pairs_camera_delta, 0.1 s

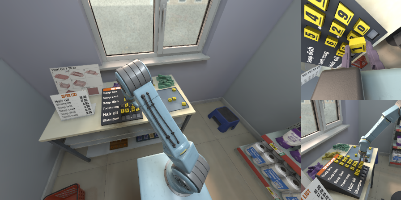R -145 41 813, -4 53 85, 84 47 -25, 32. Camera 731, 0 -69 -73

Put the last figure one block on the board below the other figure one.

position x=-18 y=+12 z=-13 rotation rx=+0.4 ry=+5.1 rz=+8.2 grip=-31
